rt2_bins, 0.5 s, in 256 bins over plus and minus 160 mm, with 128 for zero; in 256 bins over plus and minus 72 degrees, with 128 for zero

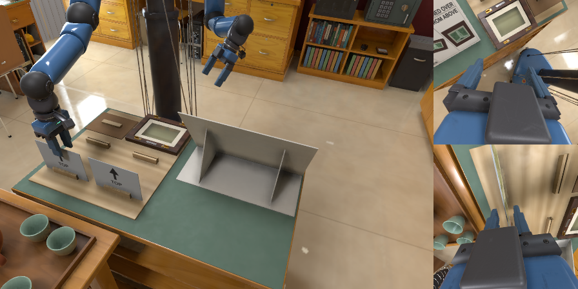R 608 -444 139, 1 0 -100, -79 62 -1, 34. L 415 108 222, 11 -55 -83, -98 -20 0, 94. Base. Camera 1388 -208 772, -70 26 -66, 30 95 5

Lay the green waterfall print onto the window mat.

0 128 129 119 127 127 128 252 128 128 128 128 128 128 0 128 128 128
